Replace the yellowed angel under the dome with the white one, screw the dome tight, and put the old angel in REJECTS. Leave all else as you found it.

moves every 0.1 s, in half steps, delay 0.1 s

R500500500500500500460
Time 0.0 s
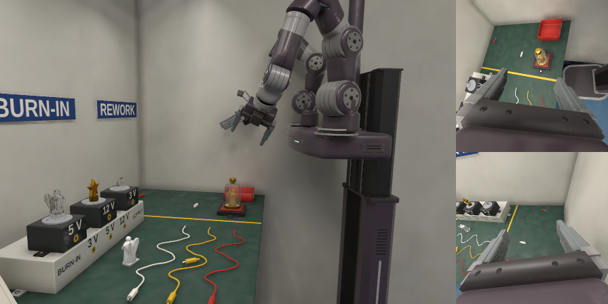C507 R495511587414549488487500599094e565417589 L517516505471573561591541494094e564412481

R502506490496498498460 L500498500
R505518475492496496463
R506524466486490493500
R506524464478486490500
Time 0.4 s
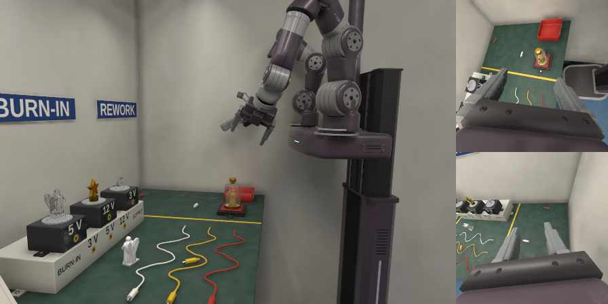C507 R496515582417551480482508598049e562419589 L517516505471573561591541494094e564412481

R507524465473484484500
R507524468472484479500
R510522468475484477500
R510522468478484474500
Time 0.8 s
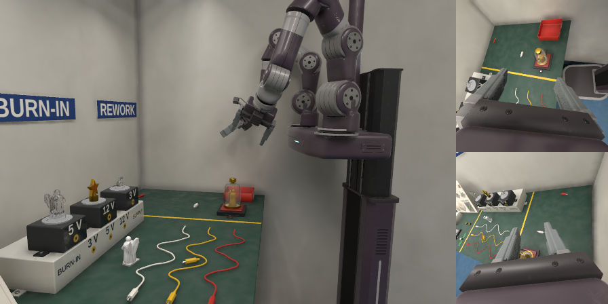C507 R497520576427557463475528593049e555420593 L516516505471573561591541494094e564412481

R510522468481484471500
R510522468485482470500
R511522470488480471500
R512524471493480470500
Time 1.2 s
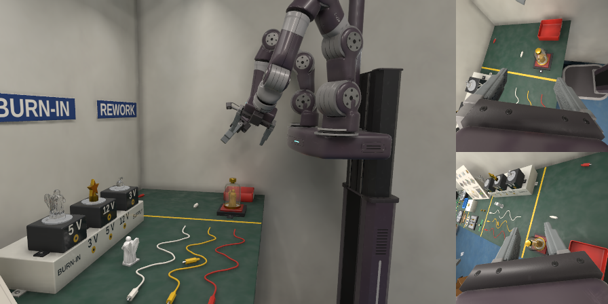C507 R499526568449568446471545584049e548420594 L516516505471573561591541494094e564412481

R514524473497478469500
R514522473503478469500
R512520474505478469500
R513522476510478471500
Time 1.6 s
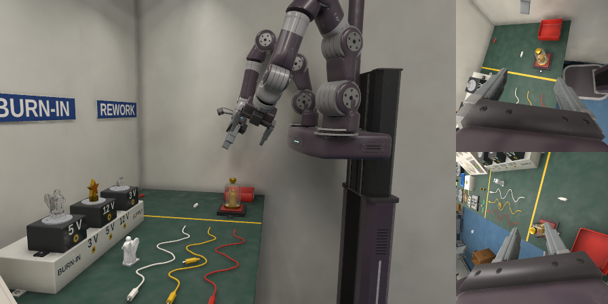C507 R501531563473577442469550581049e540421592 L516516505471574561591541494094e564412481

R515522477512476474500
R515522477516476476500
R512522480522478479500
R512522480524478482500
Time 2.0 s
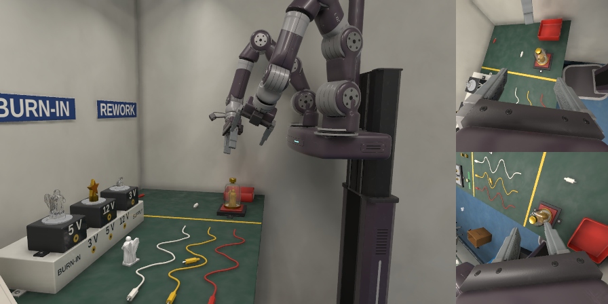C507 R504536558497587450463546581049e534423586 L516516505471574561591541494094e564412481

R512520480525476487500
R510522481528476490500
R507522481529478494500
R507522481528478500500
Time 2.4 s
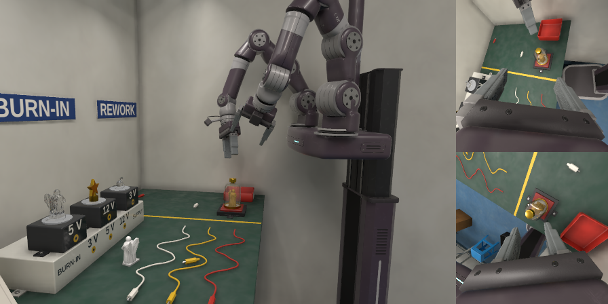C507 R506542553512595472451530582049e531425576 L516516505471574561591541494094e564412481

R507522481529478504500
R506522482529478510500
R503524479526478515500
R502524477521478516500
